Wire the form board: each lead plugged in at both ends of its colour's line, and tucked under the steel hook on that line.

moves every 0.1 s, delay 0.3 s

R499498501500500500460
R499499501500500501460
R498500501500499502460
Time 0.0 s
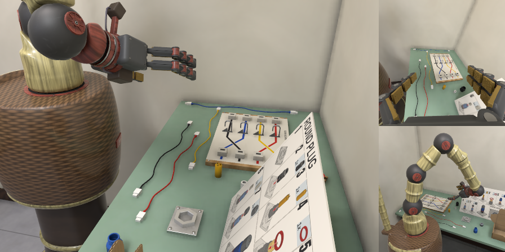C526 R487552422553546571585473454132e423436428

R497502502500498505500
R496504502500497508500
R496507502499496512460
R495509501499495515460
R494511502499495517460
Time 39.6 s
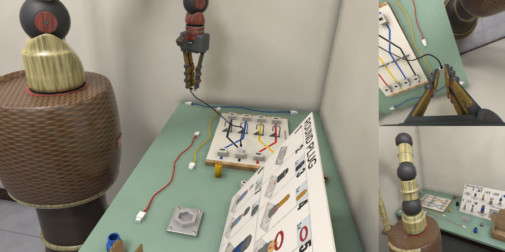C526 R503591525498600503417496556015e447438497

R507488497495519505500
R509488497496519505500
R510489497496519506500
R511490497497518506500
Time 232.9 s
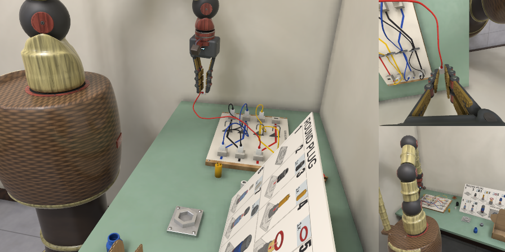C526 R513592517501599514408496539015e448442490

R513487497494519505500
R514489497495519505500
R516491497495519505500
R516492496495518505500
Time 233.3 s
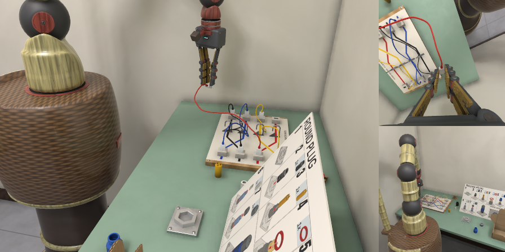C526 R517585517499600504422497562015e448440492

R517492496496518505500
R517492496496519505500
R517492496497519506500
R517492497497519506500
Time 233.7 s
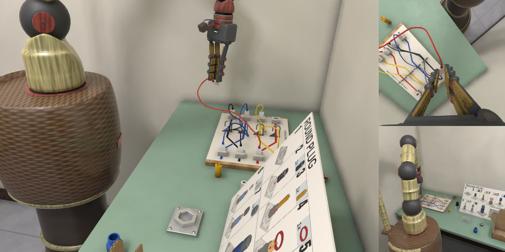C526 R524582516492600498441497581015e455443494

R517492497497518506500
R517492496497518506500
R517492496498519506500
R517493497499519507500
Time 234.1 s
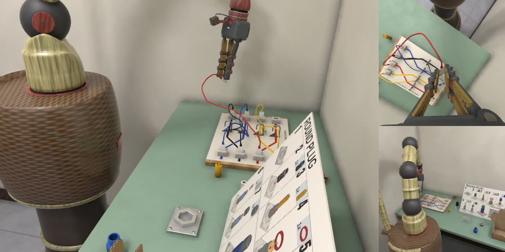C526 R531579515483598497465497594015e463447494

R517493497500519507500
R517494497500518507500
R517496497500518506500
R517498497501519506500
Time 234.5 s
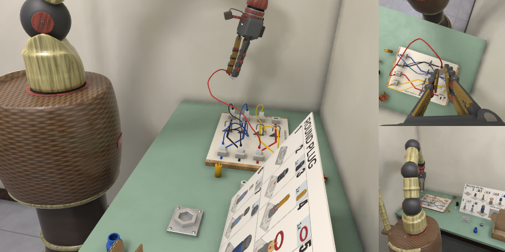C526 R539576514473596499491498600015e472453494

R516501497502519506500
R516503496502519507500
R516505497502518507500
R517506498503519506500
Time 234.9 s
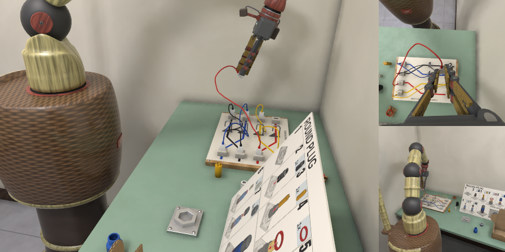C526 R547575513464593508518499598015e480460491

R517506498503519506500
R516506497504519506500
R516507497504519505500
R517507497504519505500
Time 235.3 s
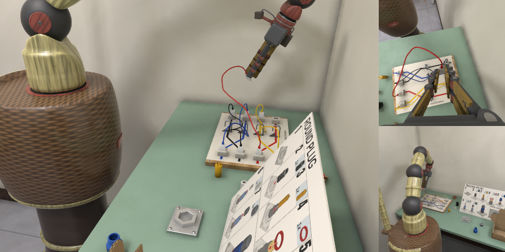C526 R554578512459589521543499590015e489468487

R517506498505519505500
R517506498505519504500
R517507498505519504500
R517506497506519504500
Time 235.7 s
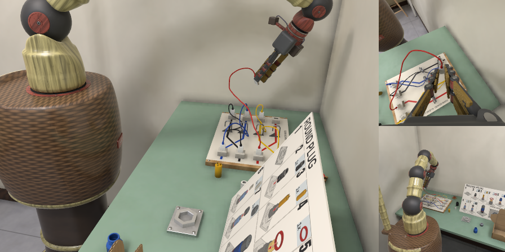C526 R562581512459584536566500575015e495476481

R515508498506519504500
R514508497506519503500
R511509498506519502500
R509510498507519502500
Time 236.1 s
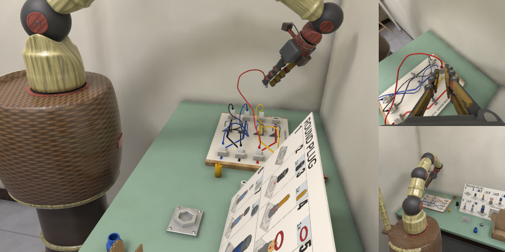C526 R569584511465578552583500555015e498483475

R506511499507519501500
R504513499507519501500
R502514500507519500500
R502514500507519500500
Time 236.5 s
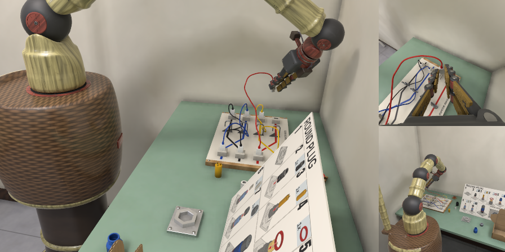C526 R575588511478571567595500531015e499485470

R502515499507519500500
R502515499507518499500
R501516499506516499500
R501517499505515499500
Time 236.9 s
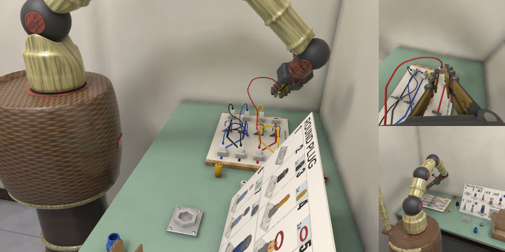C526 R577595511496564577600500505015e497485466

R500517499504512500500
R500517500503509500500
R499515500502505500500
R499512500501503499500
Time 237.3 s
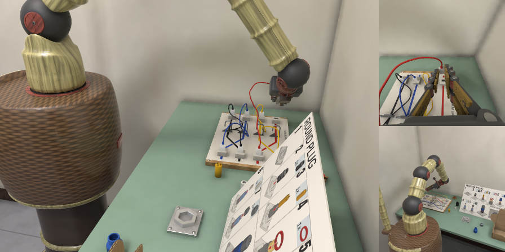C526 R578602511516557581598500481015e495486464

R499508499
R499504499
R499501499
hold
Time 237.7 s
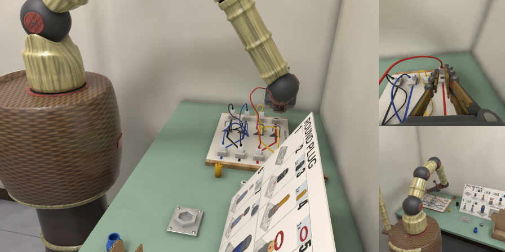C526 R579609511523554581596501472015e496490463

hold
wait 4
R498503499
R497507498501501500500
R497509498
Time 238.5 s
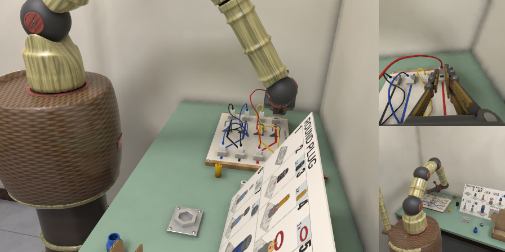C526 R579611510523554581596500472015e496491463

R499507499
R500503500
R499501501
R499500501
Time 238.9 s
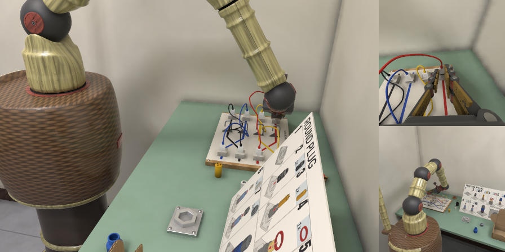C526 R578614510524553581596501471015e497494462

R499501501
R500501501
hold
R499500501
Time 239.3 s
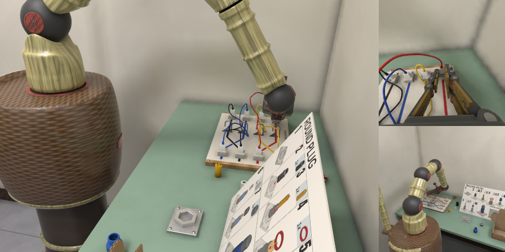C526 R578615510524553581596500471015e497495463

R499500501
hold
R499500501
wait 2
R500500501
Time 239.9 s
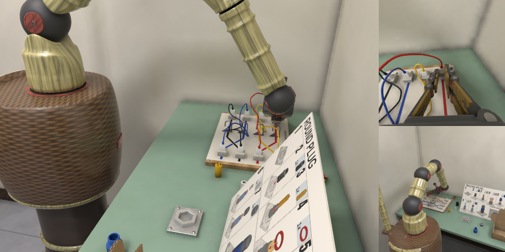C526 R578616511524553581596500471015e498496463

R500500501500500501500
R501500501500501502500
R501500501501502503500
R500500501501503503500
R498500501
R497500501500501501500
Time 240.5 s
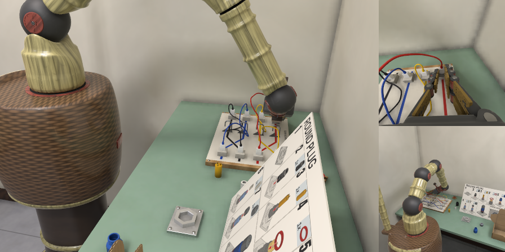C526 R579616511523553581596502471015e498496463

R496500501500500500500
R495500502499497496500
R495501502498495493500
R496501502498495494500
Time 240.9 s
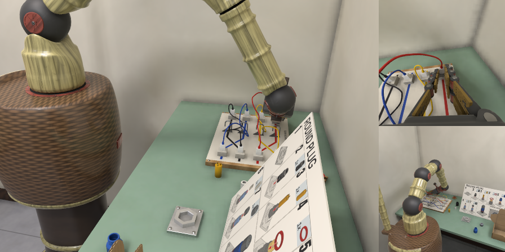C526 R579616511524553581595505469015e498496463

R498502501
R499502501500500502500
R500503501501502504500
hold
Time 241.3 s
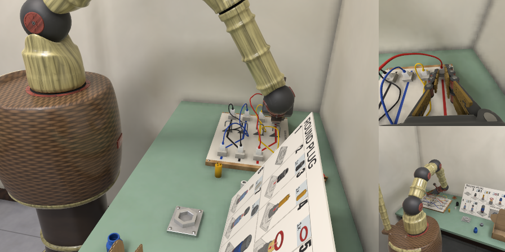C526 R578616511524553581596497473015e498496463

hold
hold
R498502501495500502500
R498503501492500502500
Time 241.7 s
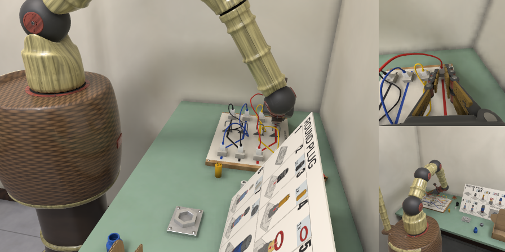C526 R579617511524553582596500472015e498497463

R498504500488500503500
R498506499487501503500
R498507500486500504500
R498507500486500503500
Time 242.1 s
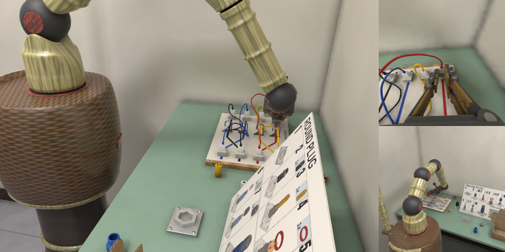C526 R579616511523557579596501472015e498495464

R498508500490500502500
R498510501
R498511501500501501500
R498512501503501500500
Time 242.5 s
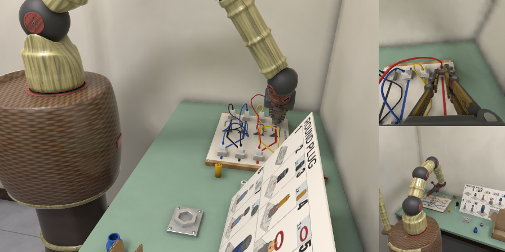C526 R579617511520570569596500472015e497489469

R498512501502501500500
hold
hold
R498505501499500501517
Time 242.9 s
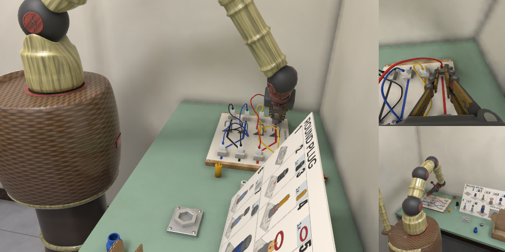C526 R579617511521569569596499472015e497490468

R498500500500500500500
R498499500
hold
hold
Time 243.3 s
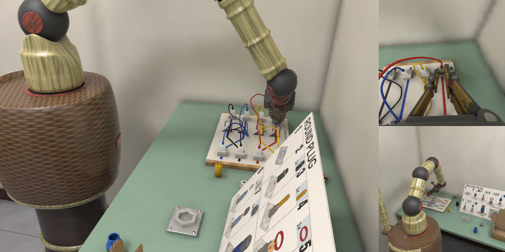C526 R579617511521568571596499472015e497491468

hold
R499497499
hold
hold
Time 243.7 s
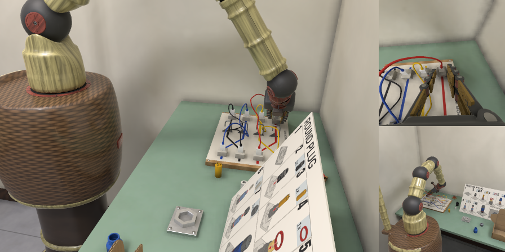C526 R579618511521568570596499472032e497489468

hold
hold
R498495498500500500510
R498492496
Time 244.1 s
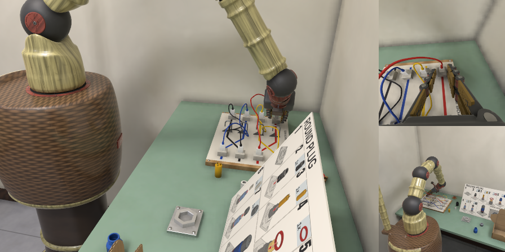C526 R579617511521568570596499472032e497489468

R498486492499500500500
R496481489498500501500
R496474483496499501500
R496470477495499502500
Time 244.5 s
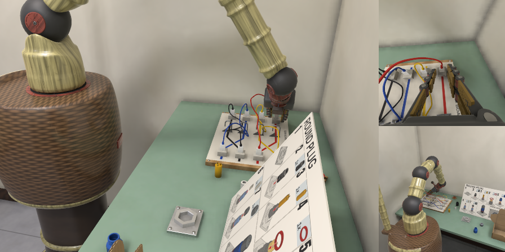C526 R578616510521568570596499472032e496488467

R497468470494499502500
R497469465493499503500
R498472460492498503500
R497478458492498503500
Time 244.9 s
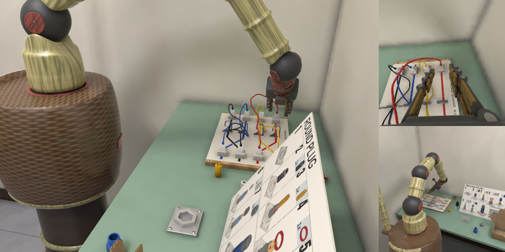C526 R577606502519572566596499473042e492480465

R498484455491498502500
R498489455491499502500
R498492455492499503500
R498495457492499503500
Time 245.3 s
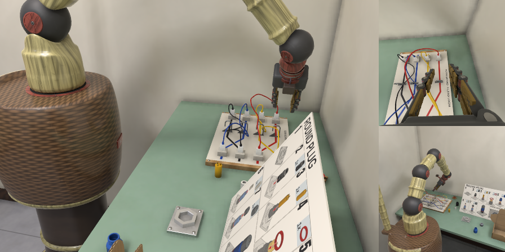C526 R576596486516580558597500474042e488471461

R498496462493499502500
R498496470494499501500
R498496480496499501500
R499497488497499501500
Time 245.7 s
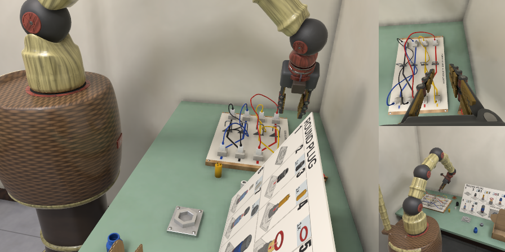C526 R576593467512587548597500476042e486469454

R499499495
hold
hold
hold
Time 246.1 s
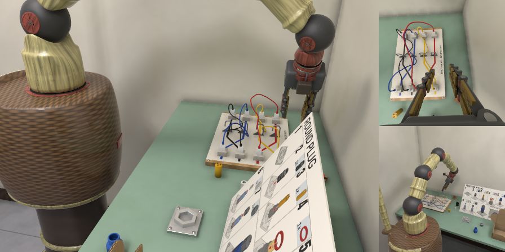C526 R576592461511589545597500477042e486469452

hold
hold
hold
R499498501
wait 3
R495498504500499500482
R491497509501498500500
R485495517502495499500
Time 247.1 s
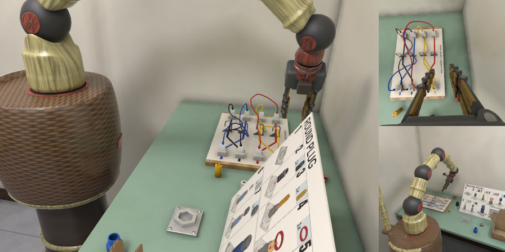C526 R576592461510589545597500477042e486469452

R480493523502493499500
R474492530502492500500
R471492533503491500500
R469494535503490500500
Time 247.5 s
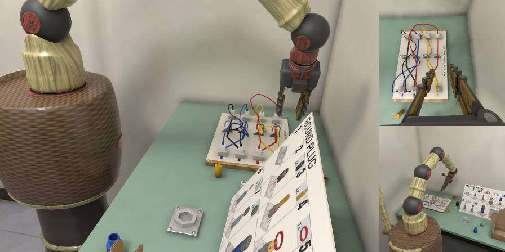C526 R572592465509588547598500481038e485467454

R471496533503489500500
R474501530503490500500
R478507526504491501500
R483513521503493501500
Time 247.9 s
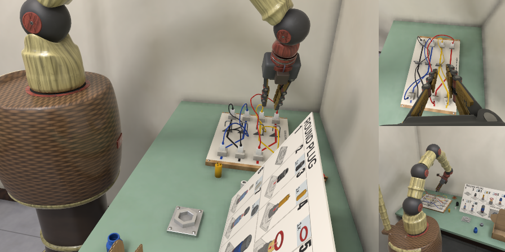C526 R561589479503587550600500494024e480461459

R489516517502495500500
R494516512
R496512509
R497508505
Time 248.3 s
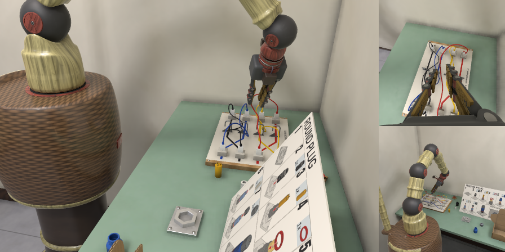C526 R553593489497585553600500506024e480461463

R498504503
R499501501
hold
hold
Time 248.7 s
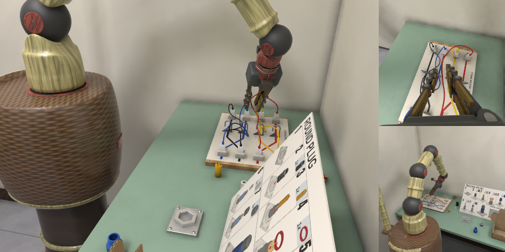C526 R552599492496584554600500507024e482464465

hold
hold
R499498499
R499498498
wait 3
R499498500500500500476
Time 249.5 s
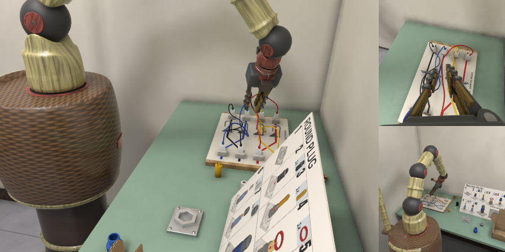C526 R552599492497584554600500507024e482464465

hold
hold
hold
hold
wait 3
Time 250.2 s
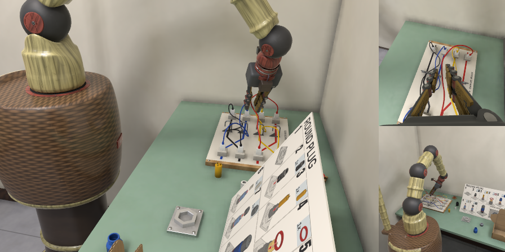C526 R552599493496584554600500507019e482464465

hold
hold
hold
hold
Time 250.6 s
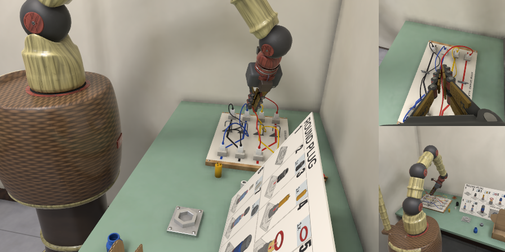C526 R552599493496584554600500507002e482464465

hold
hold
R501499498498501500500
R503500496495503500500
R506501493491505500500
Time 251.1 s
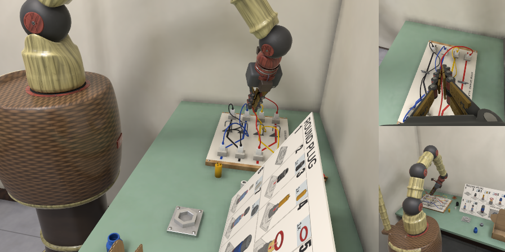C526 R552599493496584554600500507001e482464465

R509502491487507500500
R512502489484508500500
R513502489482509500500
R513502488482509501500
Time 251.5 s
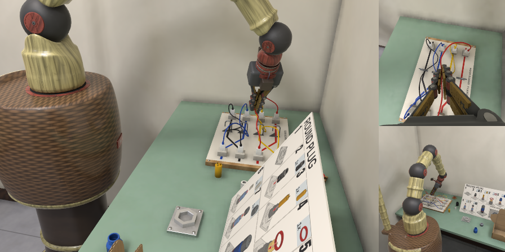C526 R555600490499590544600501500001e482463467

R512502488483509502500
R512503488483509502500
R511504489483508502500
R509508491486507501500
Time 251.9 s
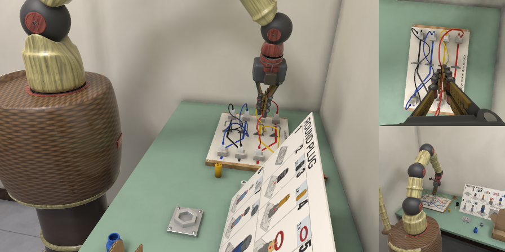C526 R559602486502597524599501489001e482461472

R507512493490505501500
R502520495
R500524497498501500500
R497527498
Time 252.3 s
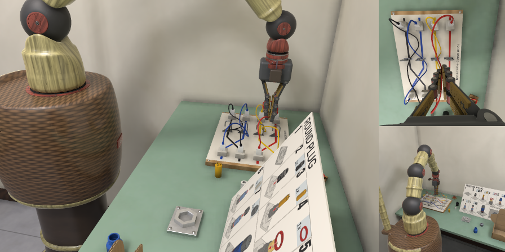C526 R564605482501600503598500478001e485464478

R499525499
R500521499
R502517499
R505510498500502500500
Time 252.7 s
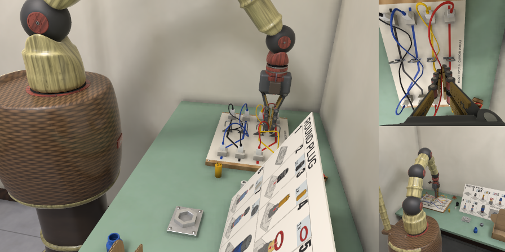C526 R565615482500600500597500477001e489470479

R509504496500504500500
R512500495500505500500
R513499494500505499500
R513498492
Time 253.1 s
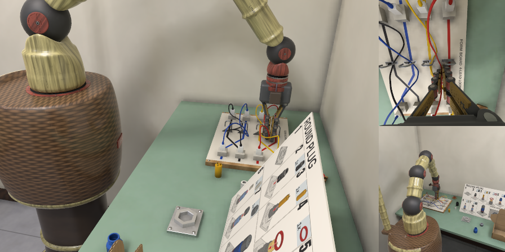C526 R567622481500600500597500475001e493476479

R512498489
R511498486500497500500
R510499484500494500500
R511498486500493500500
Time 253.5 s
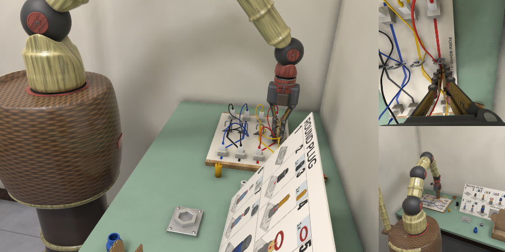C526 R572622479500600500595500470001e495480478

R512499491500493500500
R515498497500494499500
R514498501500494499500
R511498501500495500500
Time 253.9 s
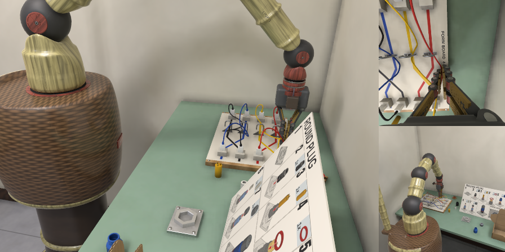C526 R577622473500600500597500477001e497483475

R507498501500497500500
R503499500
hold
R499498499
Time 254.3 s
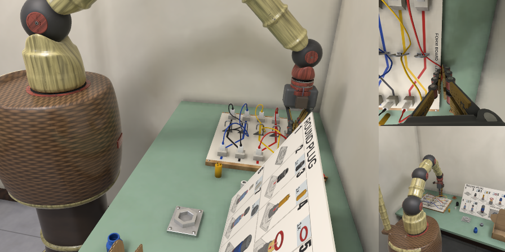C526 R583622473499600500599501485001e500487475

hold
hold
R499498499500500500521
hold
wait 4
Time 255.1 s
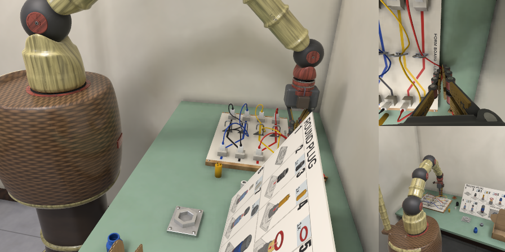C526 R583622474500600500599500485001e500488475

hold
hold
hold
hold
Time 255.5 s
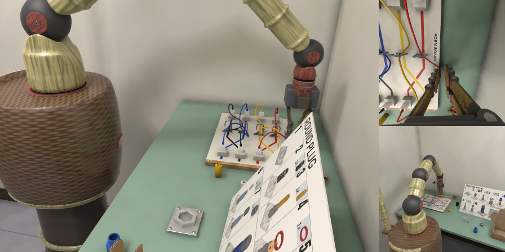C526 R583622474500600500599500485017e500488475

R499496499
R499492499
R499485499502500499500
R498478499504500499500
R497472498507501499500
